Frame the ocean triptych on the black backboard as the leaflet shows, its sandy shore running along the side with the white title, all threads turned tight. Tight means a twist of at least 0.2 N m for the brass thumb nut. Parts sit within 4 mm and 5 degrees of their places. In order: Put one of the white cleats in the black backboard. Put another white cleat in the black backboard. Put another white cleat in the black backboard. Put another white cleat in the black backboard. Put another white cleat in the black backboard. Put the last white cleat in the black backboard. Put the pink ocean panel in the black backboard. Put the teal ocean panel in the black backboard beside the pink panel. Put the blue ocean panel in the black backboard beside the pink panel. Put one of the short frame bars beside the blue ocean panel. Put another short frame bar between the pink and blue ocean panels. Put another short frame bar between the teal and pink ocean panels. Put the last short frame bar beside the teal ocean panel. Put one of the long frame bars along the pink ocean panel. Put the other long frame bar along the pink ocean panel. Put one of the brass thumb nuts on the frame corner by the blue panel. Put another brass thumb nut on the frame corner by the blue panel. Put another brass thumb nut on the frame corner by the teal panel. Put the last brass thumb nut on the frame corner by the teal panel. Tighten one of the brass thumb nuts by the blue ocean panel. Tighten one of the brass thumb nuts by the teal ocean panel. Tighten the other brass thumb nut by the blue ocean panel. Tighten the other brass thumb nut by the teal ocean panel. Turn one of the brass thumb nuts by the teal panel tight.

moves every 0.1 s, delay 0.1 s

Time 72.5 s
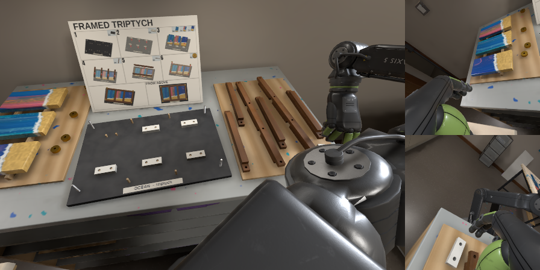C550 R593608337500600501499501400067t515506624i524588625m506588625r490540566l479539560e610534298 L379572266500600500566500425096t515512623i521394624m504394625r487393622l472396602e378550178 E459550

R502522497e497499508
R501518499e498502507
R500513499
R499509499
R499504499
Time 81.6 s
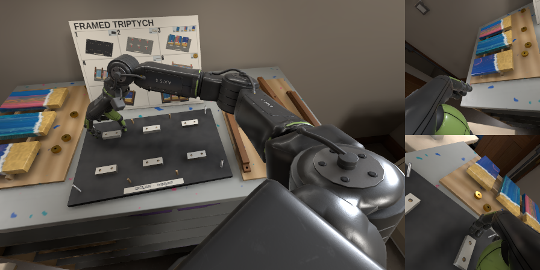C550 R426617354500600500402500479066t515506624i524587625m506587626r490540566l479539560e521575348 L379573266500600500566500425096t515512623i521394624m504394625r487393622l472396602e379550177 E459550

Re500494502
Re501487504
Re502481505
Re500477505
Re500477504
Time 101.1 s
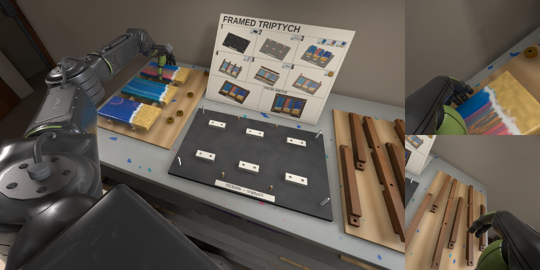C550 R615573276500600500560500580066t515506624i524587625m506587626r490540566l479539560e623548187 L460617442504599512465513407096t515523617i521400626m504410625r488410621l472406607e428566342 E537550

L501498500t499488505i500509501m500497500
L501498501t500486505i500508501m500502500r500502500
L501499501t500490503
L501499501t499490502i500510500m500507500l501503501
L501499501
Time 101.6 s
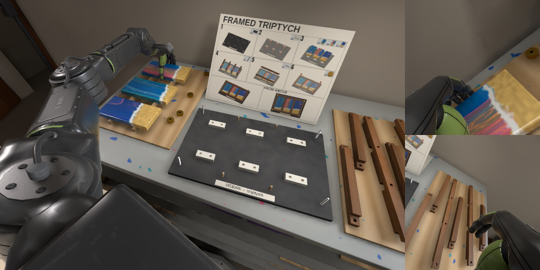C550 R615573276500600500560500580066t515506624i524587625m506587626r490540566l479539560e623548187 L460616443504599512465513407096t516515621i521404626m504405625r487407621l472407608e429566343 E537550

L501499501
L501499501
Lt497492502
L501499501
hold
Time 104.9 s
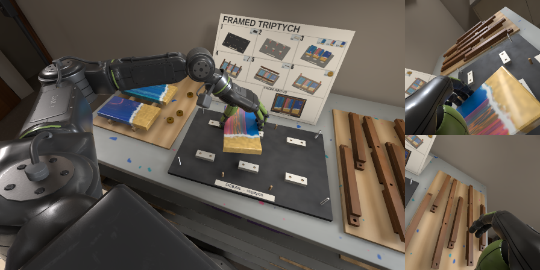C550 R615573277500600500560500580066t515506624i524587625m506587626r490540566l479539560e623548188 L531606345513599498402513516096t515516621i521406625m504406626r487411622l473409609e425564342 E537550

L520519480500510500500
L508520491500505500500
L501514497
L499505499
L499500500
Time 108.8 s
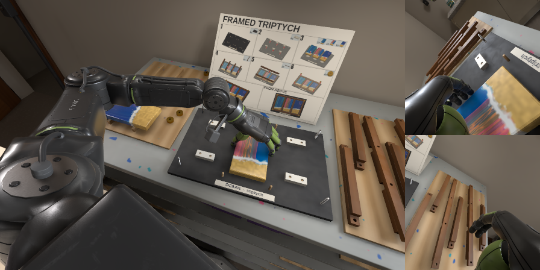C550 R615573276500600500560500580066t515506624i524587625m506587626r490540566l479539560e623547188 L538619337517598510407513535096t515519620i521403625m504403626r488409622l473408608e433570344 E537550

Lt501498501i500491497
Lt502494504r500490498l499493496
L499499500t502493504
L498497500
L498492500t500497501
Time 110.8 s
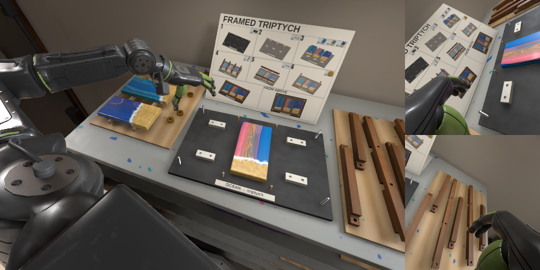C550 R615573277500600500560500580066t515506624i524587625m506587626r490540566l479539560e623547188 L490602374511598514411516457096t515519619i521387620m504387621r488387618l472390598e397553321 E537550

L454498535498478499500
L455498535498478499500t500501499i500499499m500499499r500498499l500499499
L454498536498478499500
L455498535498478499500t500502499i500499499m500499499l500499499
L458498532498479499500
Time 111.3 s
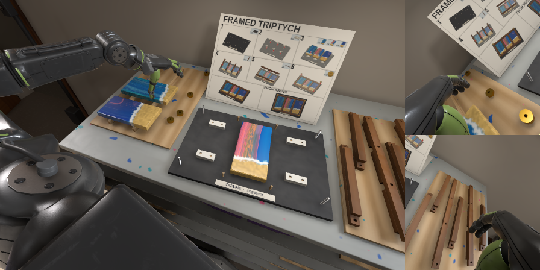C550 R615573277500600500560500580066t515506624i524587625m506587626r490540566l479539560e623547188 L465601394508599513437515424096t515520618i521386619m504385620r488385617l472388596e393550315 E537550

L464498527499482500500i500499500m500499500
L472498522499486500500
L479498516499490500500
L487498509500494500500
L495498503
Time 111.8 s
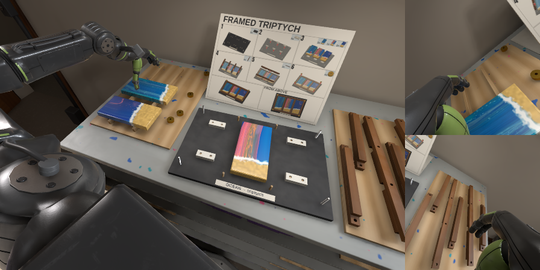C550 R615573277500600500560500580066t515506624i524587625m506587626r490540566l479539560e623547188 L446601408505599512463513408096t515521618i521385619m504384620r488384617l472387596e394550316 E537550

hold
hold
L501499498
hold
L501501499
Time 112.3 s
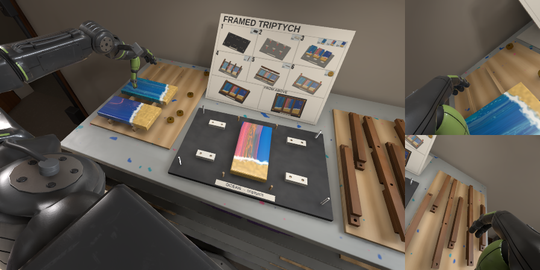C550 R615573277500600500560500580066t515506624i524587625m506587626r490540566l479539560e623547188 L445601409505599512465513407096t515521618i521385619m504384620r488384617l472387596e394550317 E537550

L503510499500499500500
L504520498
L504523498
L504521498
L502518498
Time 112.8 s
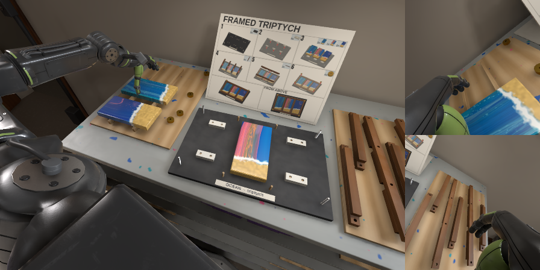C550 R615573277500600500560500580066t515506624i524587625m506587626r490540566l479539560e623547188 L446608409505599512465513407096t515521618i521385619m504384620r488384617l472387596e395551318 E537550

L501513499
L501510499
L501507500
L501502502
L502499504t500494503i500508504m500508504r500507504l500507506
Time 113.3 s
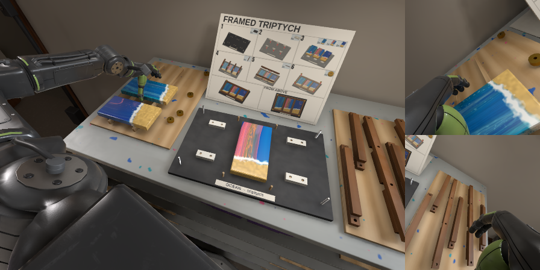C550 R615573277500600500560500580066t515506624i524587625m506587626r490540566l479539560e623547188 L447616409505599512465513407096t515521618i521385619m504384620r488384617l472387596e396552319 E537550

L502498503t500488506i500512506m500513505r500512505l500511508
L501498502t500492505i500512506m500512505r500512504l500510507
Lt500504497i500510503m500511502r500511502l501510506
L501499501i500509501m500513500r500513500l501508504
Li500504501m500512500r500512500l500509504
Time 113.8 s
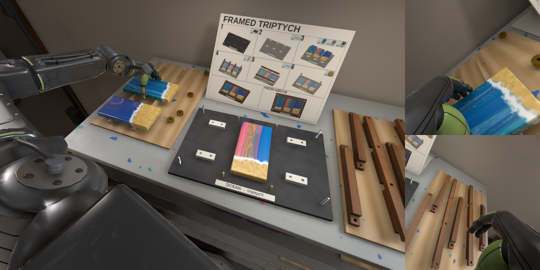C550 R615573277500600500560500580066t515506624i524587625m506587626r490540566l479539560e623547188 L447616411505599512465513407096t515514622i521397625m504397625r488398621l472399604e397553320 E537550

L501499500t500504498i500497500m500512500r500512500l500509504
L501498500t500499501i500502500m500499500r500503500l500503501
L501498501t500491503i500507500m500498500
Lt499485505i500511501m500498500
L501498501m500502500r500503500
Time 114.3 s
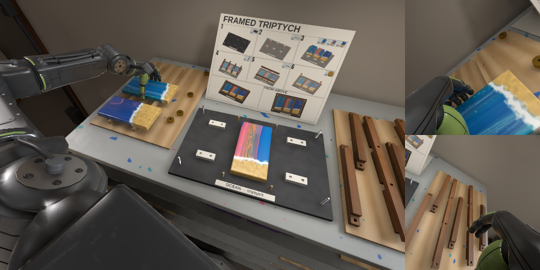C550 R615573277500600500560500580066t515506624i524587625m506587626r490540566l479539560e623547188 L448616412505599512465513407096t516520618i521404626m504407625r488408621l472408608e397554321 E537550

Lt499489503i500508501m500506500l500502501
L501499501t498492502m500508500r500505501
L501499501
L501499501
L501499501m501507500
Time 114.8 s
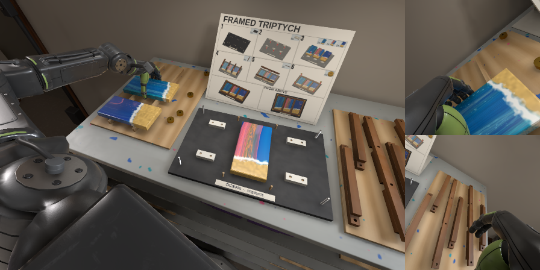C550 R615573277500600500560500580066t515506624i524587625m506587626r490540566l479539560e623548188 L448616413504599512465513407096t517516621i521405626m504406625r487406621l472409609e398554322 E537550

L501499502
hold
L501499501
hold
Lt496492502r501504500
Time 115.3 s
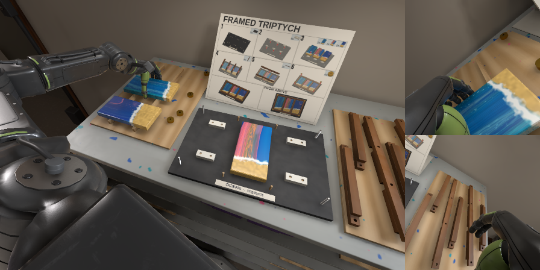C550 R615573277500600500560500580066t515506624i524587625m506587626r490540566l479539560e623547188 L448616413504599512465513407096t517516621i521405626m504406625r487406622l472410609e398555322 E537550

hold
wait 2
L503484496500502500500
L508469490500506500500t497493501m500507500
L519470476501515500500
L531479462501524500500
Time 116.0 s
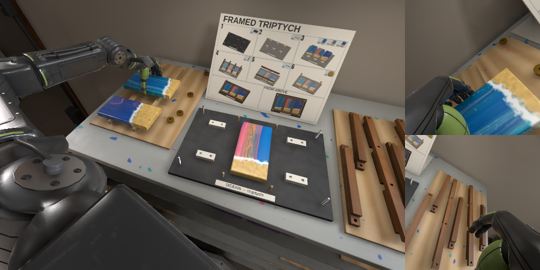C550 R615573277500600500560500580066t515506624i524587625m506587626r490540566l479539560e623547187 L450610412505599511462512408096t516516621i521405626m504405625r488406621l472410609e398554321 E537550

L538489456500528500500
L540496455500529500500
L540499454500530500500
L540499453500531500500
L540499454500530500500
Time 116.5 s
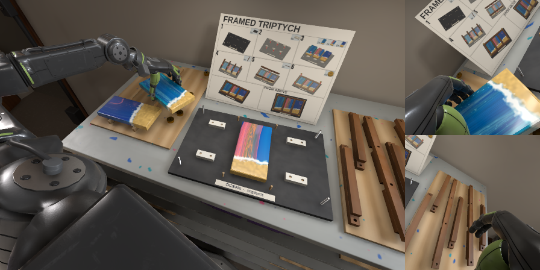C550 R615573277500600500560500580066t515506624i524587625m506587626r490540566l479539560e623547188 L470605390510599509422513438096t516516621i521405626m504406625r488406621l472410609e395550317 E537550

L541499454500530500500
L540499454499530500500
L540499455499530500500t498494501i499509501
L541499454500530500500
L540500455500529500500
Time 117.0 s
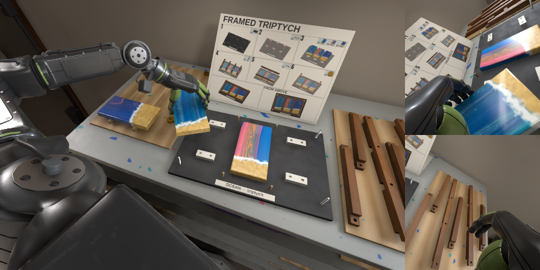C550 R615573277500600500560500580066t515506624i524587625m506587626r490540566l479539560e623547188 L491605365512599502401512490096t516516621i521405626m504406626r488406621l472410609e399555323 E537550

L532507464499524500500e521511520
L523515473499518499500e519511515
L513519485500510499500e511510508
L505520492500504500500e506507504
L500511498
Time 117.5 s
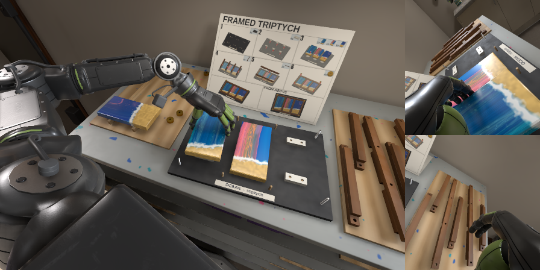C550 R615573277500600500560500580066t515506624i524587625m506587626r490540566l479539560e623548188 L507611348513599496405513529096t516517620i521406626m504406626r488406621l472410609e409562332 E537550

L499503499
hold
hold
L500499499
L502500499500502500500
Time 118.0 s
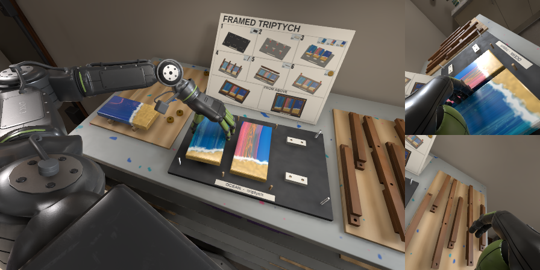C550 R615573277500600500560500580066t515506624i524587625m506587626r490540566l479539560e623547188 L507614347512599496405513529096t516517620i521406626m504406626r488406621l472410609e410562332 E537550

L503501499500504501500
L501502499
L500502499
L499503499
L500504499
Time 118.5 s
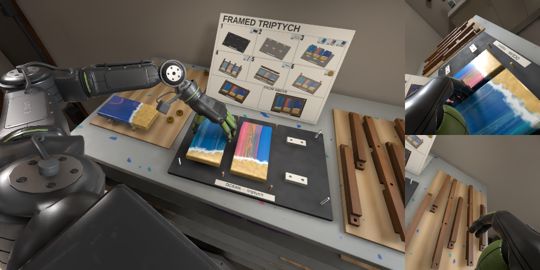C550 R615573277500600500560500580066t515506624i524587625m506587626r490540566l479539560e623547188 L508616347511599496406512532096t516517620i521406626m504406626r488406621l472410609e411563333 E537550

L500504499
L500504499
L499504499
hold
hold
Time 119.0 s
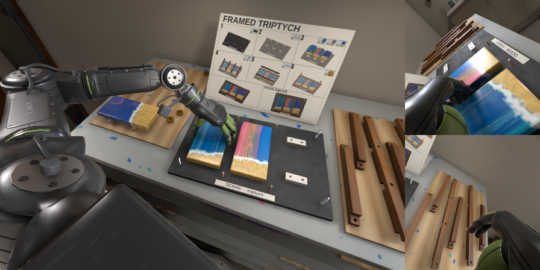C550 R615573277500600500560500580066t515506624i524587625m506587626r490540566l479539560e623547188 L508619347511599496406512532096t516517620i521406626m504406626r488406621l472410609e411564334 E537550

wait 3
L500499499t499496501i500505501m500503500r500503500
Lt500499500i500501500m500501500r500501500
Lt500502499i500498500m500498500r500498500l500498499
Lt499504498i500497500m500496500r500496500l500496499
Lt499504498i500498501m500495500r500495500l500495498
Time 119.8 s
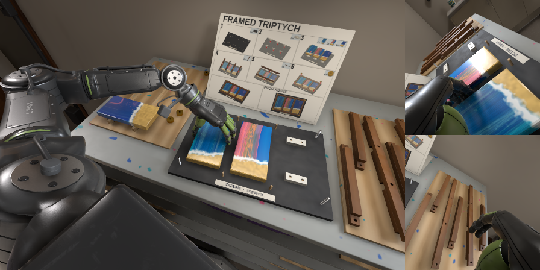C550 R615573277500600500560500580066t515506624i524587625m506587626r490540566l479539560e623547188 L508619347511599496406512532096t516518620i521405626m504405626r488406621l472409609e411564334 E537550

Li500497500m500494500r500494500l500495498
Lt500498501i500490497m500488499r500487498l500491495
Lt500495503i500490496m500490498r500490499l500488494
Lt500493503r500493499l500491495
L499497500
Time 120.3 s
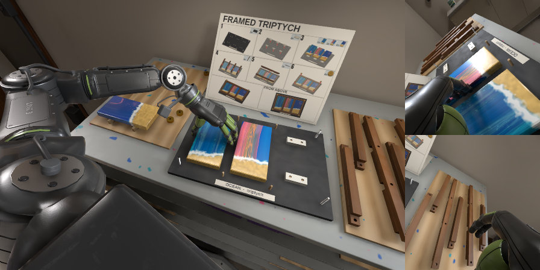C550 R615573277500600500560500580066t515506624i524587625m506587626r490540566l479539560e623547188 L508619347511599496406512532096t515520619i521395624m504393625r488392620l473400605e411564334 E537550

L498493500
L498487499t500498501i500499500
L497480499500499500500t500499501
L494470501500497500500
L484467505500491500500t500502499i500499499m500499499r500498499l500498498
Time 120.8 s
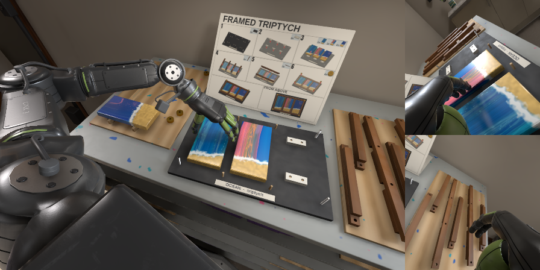C550 R615573277500600500560500580066t515506624i524587625m506587626r490540566l479539560e623547188 L507614347511599496406512532096t515515621i521391623m504391624r488391620l473396602e410563333 E537550

L467474512500480500500
L452483517500472499500t500503499i500498499m500498499r500498499l499495496
L446492519500468499500
L445497520500467500500t500502499i500498499m500498499r500498499l498493495
L447498521500468500500
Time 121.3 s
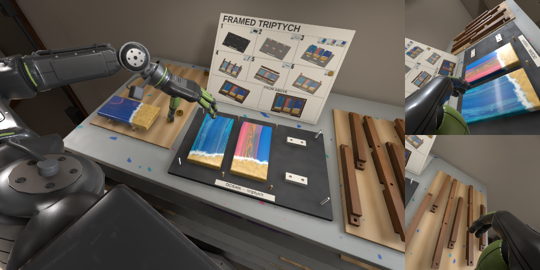C550 R615572277500600500560500580066t515506624i524587625m506587626r490540566l479539560e623547188 L488602355513599501401513493096t515517621i521389621m504389623r488388619l473395602e394550317 E537550

L447498521500468500500t500502499i500498499m500498499r500498498l499494496
L447498520500468500500r500499499e487478463
L447498520500468500500t500502499i500498499m500498499r500498499e491480468
L447498521500467500500e496480475
L448498521500468500500t500502498i500498498m500498498r500498499l500499499e499478480
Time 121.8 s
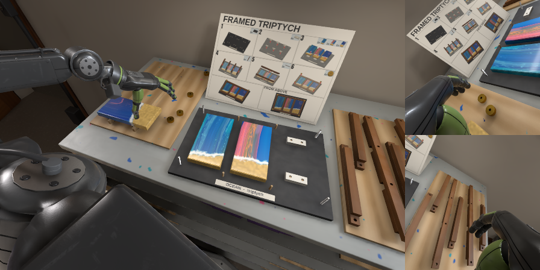C550 R615573277500600500560500580066t515506624i524587625m506587626r490540566l479539560e623547188 L459602367510599508423513437096t515519619i521387620m504387621r487386617l472388597e385537296 E537550

L454498518500472500500m500499499l500499499
L463498515500477500500m500499499r500499499
L472499512500482501500m500499500l500498498
L482499507500488501500
L491498503
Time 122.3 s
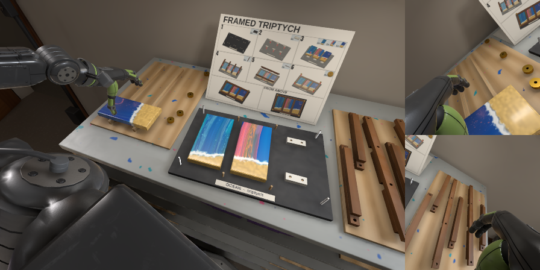C550 R615573277500600500560500580066t515506624i524587625m506587626r490540566l479539560e623548188 L436601376505599512461513409096t515521618i521385618m504385620r487384616l472389598e385530289 E537550

Ll499497497
L501499500500500500500
hold
L502505500
L503518501
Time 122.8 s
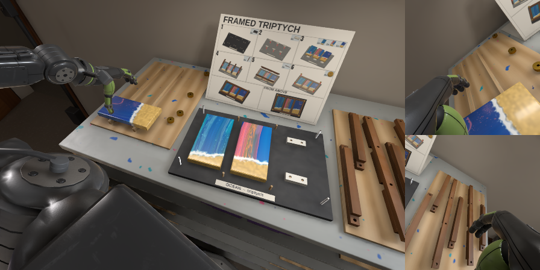C550 R615573277500600500560500580066t515506624i524587625m506587626r490540566l479539560e623548188 L433601377504599512466513407096t515521618i521385618m504384620r487384616l472389598e385529289 E537550

L504527502
L504527501
L503521500
L502516500
L501510501
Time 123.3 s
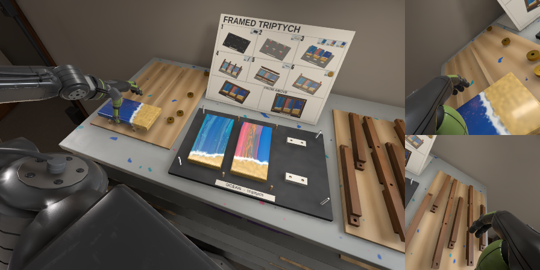C550 R615573277500600500560500580066t515506624i524587625m506587626r490540566l479539560e623548188 L435614378504599512466513407096t515521618i521385618m504384620r487384616l472389598e385535294 E537550

L501504503
L502500504t500493504i500508505m500510505r500510505l500513508
L502499503t500489506i500510506m500512505r500512505l500515509
L501499502t500497502i500511506m500512504r500512504
L501499501t500505497i500512503m500511501r500510502l500511504
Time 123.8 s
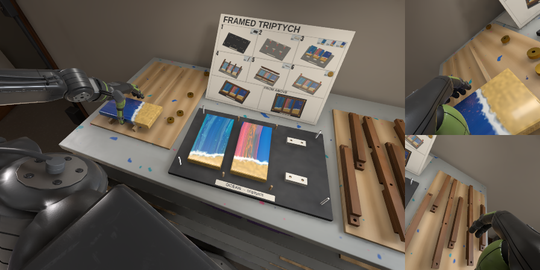C550 R615573277500600500560500580066t515506624i524587625m506587626r490540566l479539560e623548188 L435616379504599512466513407096t515515622i521392623m504394624r487393621l473403606e385537296 E537550

L501499501i500511502m500513501r500514501l500506502
L501499501i500512500m500513500r500513500l500505502
L501499501i500511500m500513500r500511500l499501500
L501499501i500510500m500505500r500505500
L501498501t499495502i500498500m500499500r500501500l500497499
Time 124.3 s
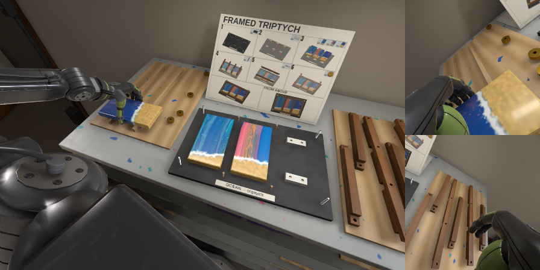C550 R615573277500600500560500580066t515506624i524587625m506587626r490540566l479539560e623548188 L436616380504599512466513407096t516522617i521410625m504410625r487410622l473413610e385537297 E537550

L501498501t499489504i500499501m500499500
L501499502t499484505i500502501m500501500r500501500
Lt499488504i500507501m500504500
L501499501t498492502i500509501m500507500
Lr501504500
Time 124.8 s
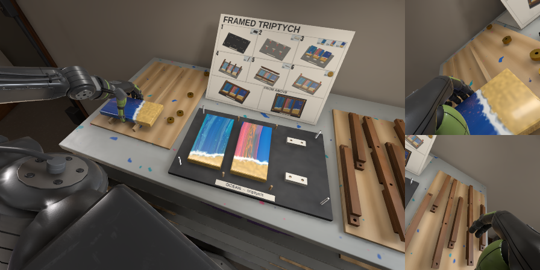C550 R615573277500600500560500580066t515506624i524587625m506587626r490540566l479539560e623548188 L436616381504599512466512407096t517516621i521406626m504406625r487407621l473410609e386538298 E537550

L502500502t497493501
L502500502
L501499502
L501499502
L501499502
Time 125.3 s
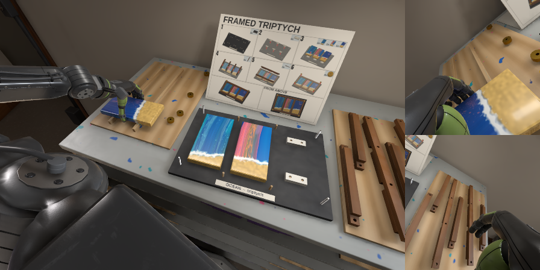C550 R615573277500600500560500580066t515506624i524587625m506587626r490540566l479539560e623548188 L436616382504599512466512407095t516517620i521406626m504407625r488407621l473410609e386538299 E537550

hold
hold
hold
Lt497493501r500504501
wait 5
L501499499
Lt497494501r500503500
hold
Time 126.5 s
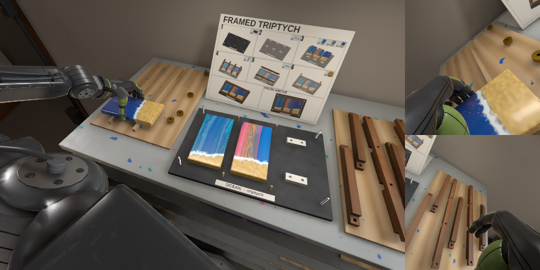C550 R615573277500600500560500580066t515506624i524587625m506587626r490540566l479539560e623548188 L437616382504599512466513407095t515517620i521407626m504407625r487407622l473410609e386538299 E537550

hold
L505483498501502500500
L512469494501505500500e499491491
L529471487500510500500e500495496
L546482481500515500500
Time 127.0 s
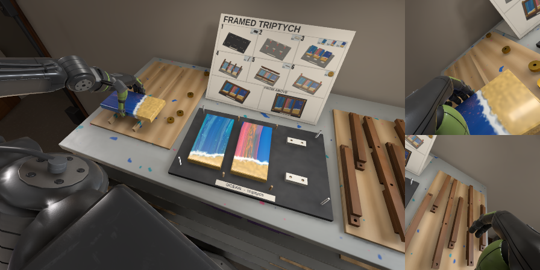C550 R615573277500600500560500580066t515506624i524587625m506587626r490540566l479539560e623547188 L440608381505599513461513409096t515518619i521407626m504407626r487407622l473410609e386536297 E537550

L555492478500518500500
L557497477500518500500
L557499477500518500500
L556499477500518500500
L556499477500519500500
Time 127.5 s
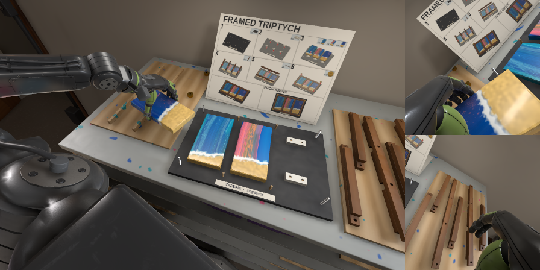C550 R615573277500600500560500580066t515506624i524587625m506587626r490540566l479539560e623547188 L470605369508599510433513426096t515518619i521407626m504407626r487407622l473410609e388540305 E537550

L556498477500519499500
L556498477500518499500
L556499476500519500500
L556499477500519500500
L555498477500518499500e540529535
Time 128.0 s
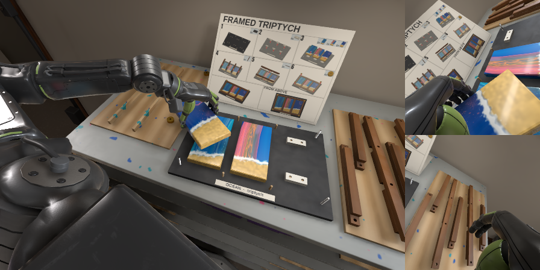C550 R615573277500600500560500580066t515506624i524587625m506587626r490540566l479539560e623547188 L501605356511599506412513455096t515518619i521407626m504407626r487407622l473410609e399554323 E537550

L555498477500518499500t499494502m501506500e543527532
L556498477501518500500e550526531
L555499476500518500500e554522527
L555498477500519499500
L556498476500519499500
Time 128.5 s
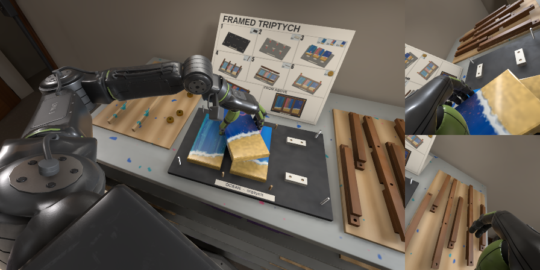C550 R615573277500600500560500580066t515506624i524587625m506587626r490540566l479539560e623548188 L532605344513599501402513488096t515518620i521407626m504407626r487407622l473410609e423569340 E537550

L555498477501518500500
L555498476501518500500
L554500477500518499500
L544507482500514499500
L533515486500511499500
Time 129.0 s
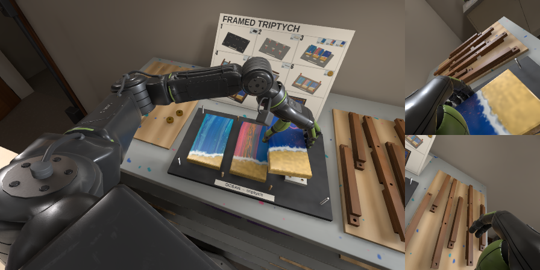C550 R615573276500600500560500580066t515506624i524587625m506587626r490540566l479539560e622547188 L562606332513599497403513522096t515518620i521407626m504407626r487407622l473410609e456576346 E537550

L517519492500506499500
L505519497
L499511499
L499502500
hold
